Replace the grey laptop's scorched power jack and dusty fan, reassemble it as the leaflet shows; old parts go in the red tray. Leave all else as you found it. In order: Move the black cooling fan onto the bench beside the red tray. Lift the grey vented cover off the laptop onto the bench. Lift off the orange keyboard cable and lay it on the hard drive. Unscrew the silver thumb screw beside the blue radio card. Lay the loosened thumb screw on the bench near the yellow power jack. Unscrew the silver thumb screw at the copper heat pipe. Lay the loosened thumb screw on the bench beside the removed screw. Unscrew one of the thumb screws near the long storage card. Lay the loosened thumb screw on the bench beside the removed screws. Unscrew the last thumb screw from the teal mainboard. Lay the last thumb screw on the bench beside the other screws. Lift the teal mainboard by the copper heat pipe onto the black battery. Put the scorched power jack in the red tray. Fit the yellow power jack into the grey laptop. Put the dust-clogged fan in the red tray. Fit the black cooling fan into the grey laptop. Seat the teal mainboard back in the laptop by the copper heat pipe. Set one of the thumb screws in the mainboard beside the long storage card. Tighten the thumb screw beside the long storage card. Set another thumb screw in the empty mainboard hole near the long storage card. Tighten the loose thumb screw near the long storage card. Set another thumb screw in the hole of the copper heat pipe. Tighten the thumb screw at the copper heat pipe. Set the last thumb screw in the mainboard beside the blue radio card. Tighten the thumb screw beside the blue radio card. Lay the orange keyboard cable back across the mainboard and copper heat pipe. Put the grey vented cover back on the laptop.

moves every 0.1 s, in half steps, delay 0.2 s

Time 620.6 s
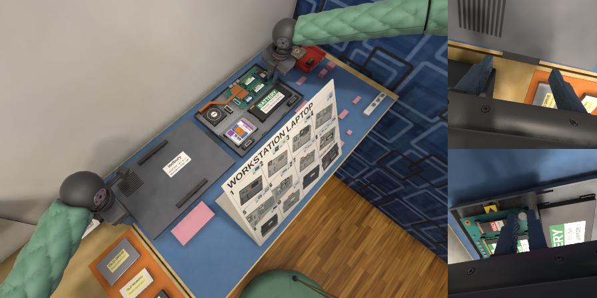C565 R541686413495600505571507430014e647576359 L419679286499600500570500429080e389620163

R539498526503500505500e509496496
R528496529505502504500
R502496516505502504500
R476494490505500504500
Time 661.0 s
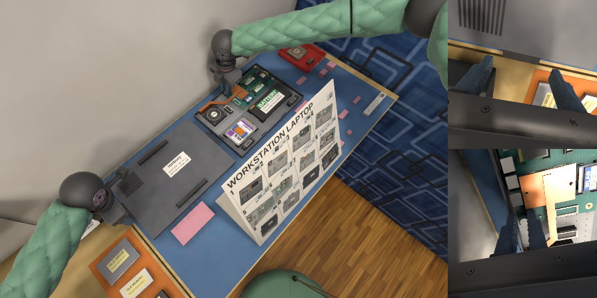C565 R497686400500600500571500430015e610581367 L419679286499600500571501429080e390620163

R502496482
R523496501
R530494518e500500500
R521494526
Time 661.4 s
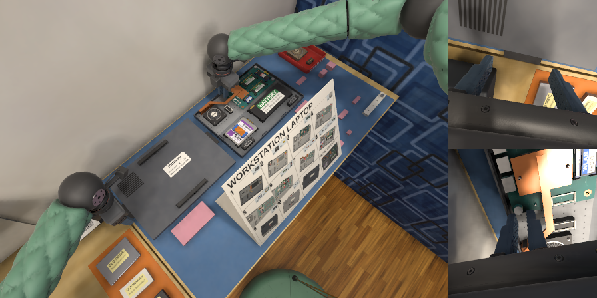C565 R495686396500600500571500430014e609581367 L419680286500600500571500429080e390620163

R499494516
R477496492
R468496476
R480496472
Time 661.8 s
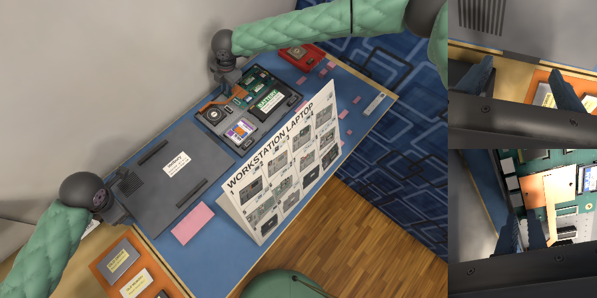C565 R497686400500600500571500430015e610580367 L419679286499600500571501429080e390619163

R500496480
R521496502
R531494520
R521496526
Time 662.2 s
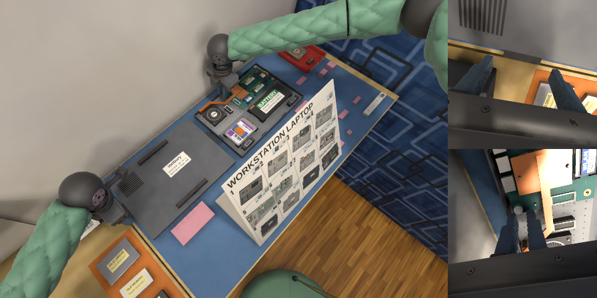C565 R495686396500600500571500430014e609581367 L419680286500600500571500429080e390620163

R499496516
R477496492e454504504
R468496476
R479496474
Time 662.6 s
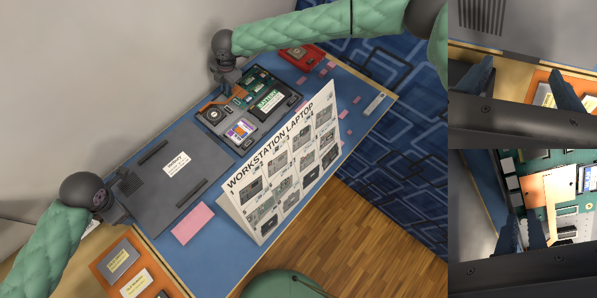C565 R497686401500600500571500430015e610581367 L419679286499600500571501429080e390619163

R500494480
R523496501
R531496520
R521496526
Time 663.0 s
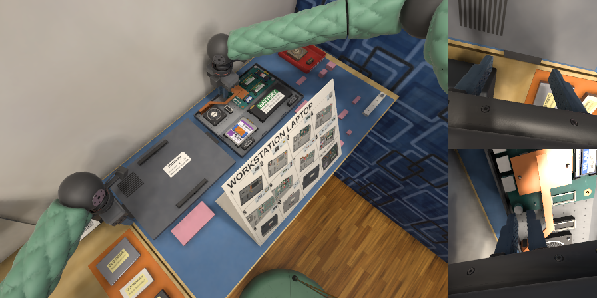C565 R495686396500600500571500430014e608581367 L418680286500600500571500429080e390620163

R500496517
R479496495
R473496483
R477496485e467504502
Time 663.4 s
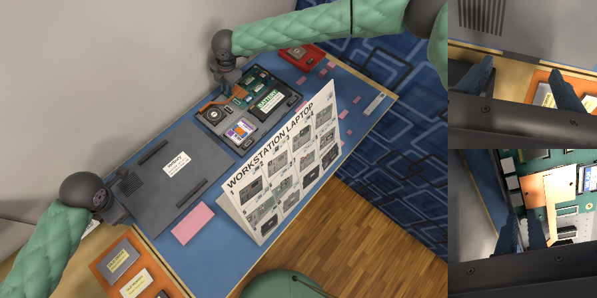C565 R497686401500600500571500430015e610581367 L419679286499600500571501429080e390620163

hold
hold
hold
R504494495
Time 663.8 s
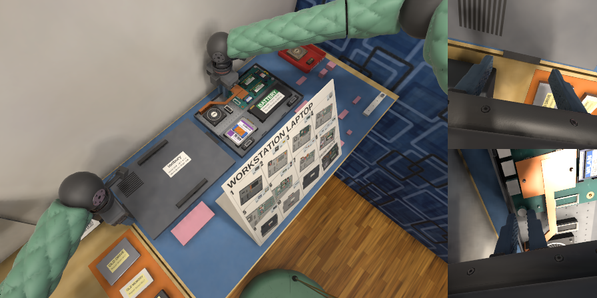C565 R495686398501600500571499430015e607581367 L419679286500600500571500429080e390620163

R510494490
R520496500
R524496513
R516496518
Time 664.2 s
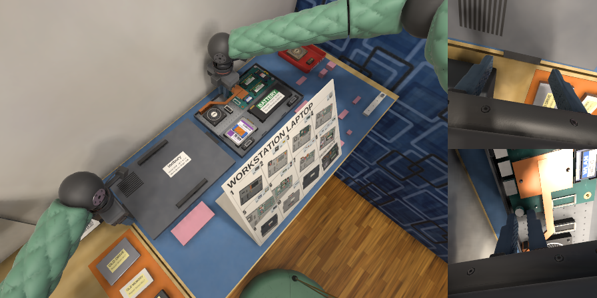C565 R495686397500600500571500430014e609581367 L419679286500600500571500429080e390620163

R497496512
R477496492
R468496476e455506503
R481496474
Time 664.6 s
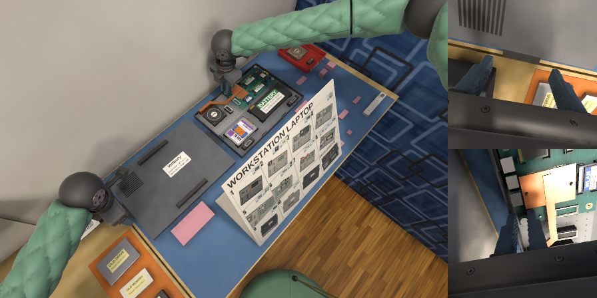C565 R497686401500600500571500430015e610581367 L419679286499600500571500429080e390620163

R502496482
R523496501
R530494518
R523494525
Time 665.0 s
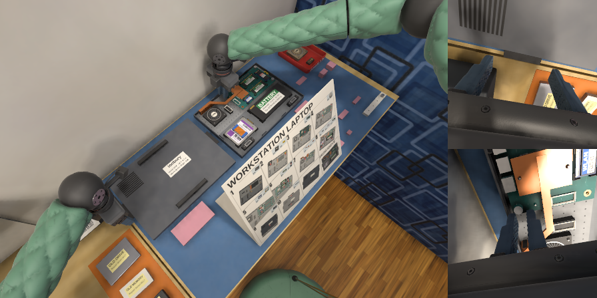C565 R495686396500600500571500430014e609581367 L419680286500600500571500429080e390620163

R502494516
R481496494
R471498477e454504504
R481498474e470504502
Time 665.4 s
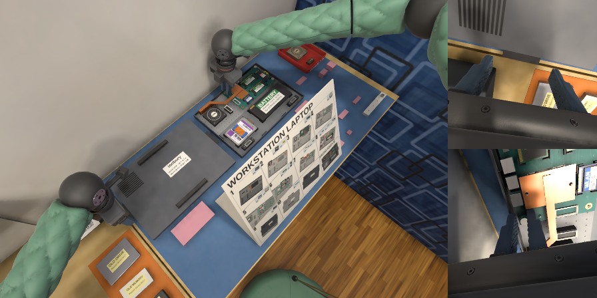C565 R497686401500600500571500430014e610581367 L419679286499600500571501429080e390619163

R499496481
R520496500
R528494519
R522496524
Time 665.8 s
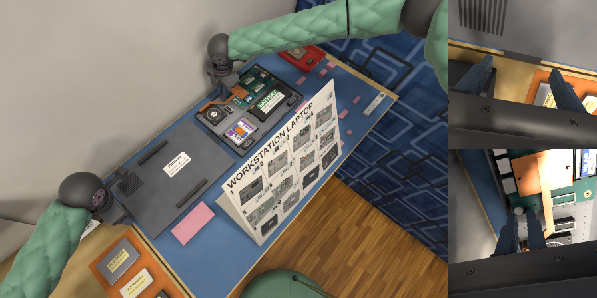C565 R495686397500600500571500430014e609581367 L419679286500600500571500429080e390620163

R502496516
R478496494
R471496477
R480496475
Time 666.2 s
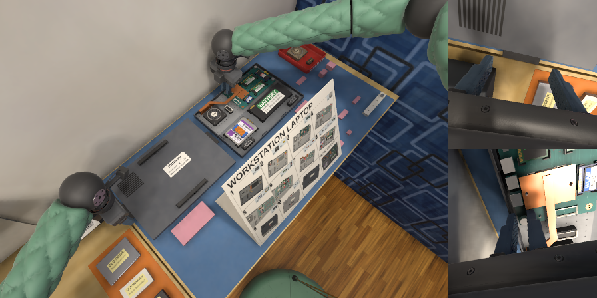C565 R497686401500600500571500430014e610581367 L419679286499600500571500429080e390620163

R496496483500498500500
R510496500500488500500e488498501
R515496511501472502500
R511494509501440502500
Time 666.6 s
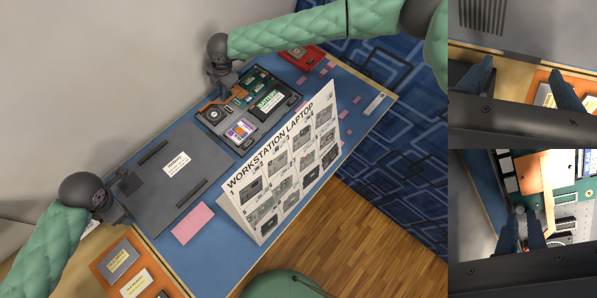C565 R495686397500600500572500431014e608581367 L419679286500600500571500429080e390620163

R507496503500414500500
R500496500500430500500e478506501
R499496498500462500500
R498496497500484500500
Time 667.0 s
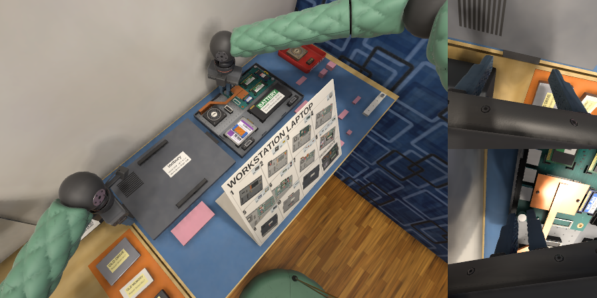C565 R497686399500600500596500472014e610581367 L419679286499600500571500429080e390620163

hold
hold
R500496497501500502486
hold
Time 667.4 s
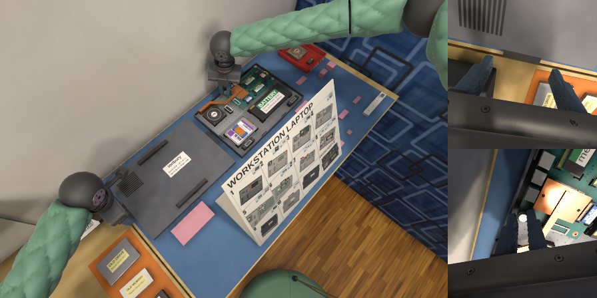C565 R496686399500600500599500483014e609580367 L419679286500600500571500429080e390619163

hold
hold
R498494497500508500500
R498494497500546500500
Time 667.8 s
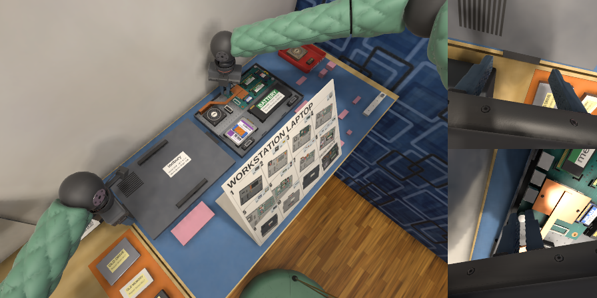C565 R497686399499600500599501483009e610580367 L419679286499600500571500429080e390619163

R498494497500588500500e477506502
R499494498500608500500
R499494498500606500500
R499494498500566500500
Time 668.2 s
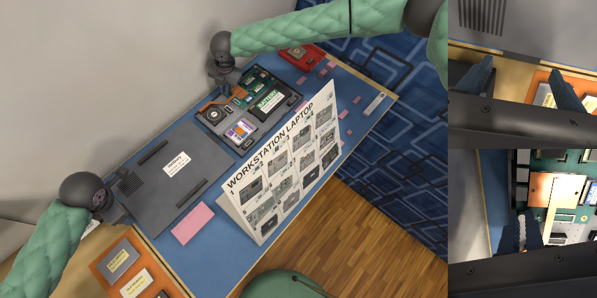C565 R497686399500600500582500443010e609580367 L419679286499600500571500429080e390620163

R500496497501524502510
R500496497503504500504
hold
R500496497500500500500
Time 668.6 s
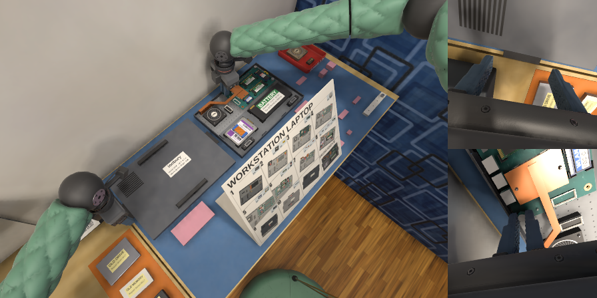C565 R496686399500600500553500415019e610581367 L419679286499600500571500429080e390620163

R500494497
R500488497
R502484496
R505486489e488496501
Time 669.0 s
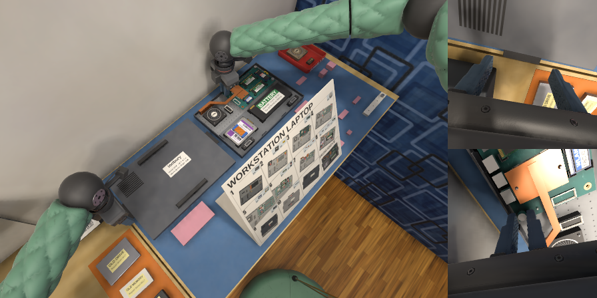C565 R496686399500600500553500416014e610581367 L419679286500600500571500429080e390620163

R508492484
R506500488
R503506493
hold
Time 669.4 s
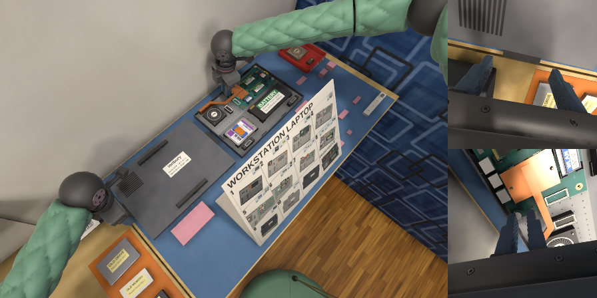C565 R498684398500600500553500415014e611579367 L419679286499600500571500429080e390620163

hold
R499490498
R503480498500500500505
R527466496
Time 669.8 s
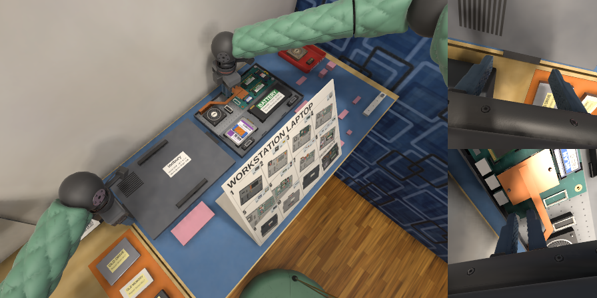C565 R498685397500600500553500415014e611580367 L419679286499600500571500429080e390620163

R555460495500498500500
R585470496500496500500
R599488493500496500500e570490487
R604498494500496500500
